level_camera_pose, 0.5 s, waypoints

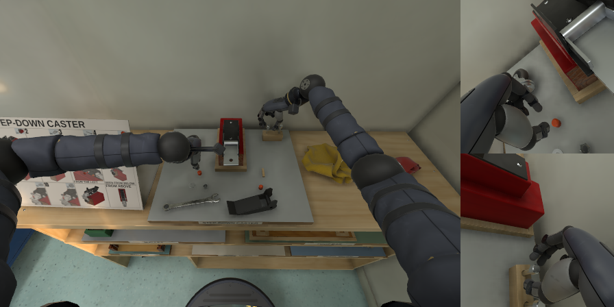R 155 506 570, 0 100 0, -86 0 51, 28, tips 15 25 124, 24 69 125, 6 68 126, -10 40 66, -21 39 60. L -113 515 391, 0 100 0, -1 0 -100, 8, tips 16 -30 123, 16 -63 125, 6 -43 74, -10 -40 66, -21 -39 59. Base. Head 0 50. Camera 607, 0 77 64, 100 0 0
R539627393500600500414500551028t500500500i500500500m500500500r500500500l500500500 L472629348500600500499500400008t500500500i500500500m500500500r500500500l500500500 B500500500 E500500

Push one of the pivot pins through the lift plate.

R539627393500600500414500551018t500505500i500495500m500494500 L472629348500600500499500400014t500504501i500496501 E499500
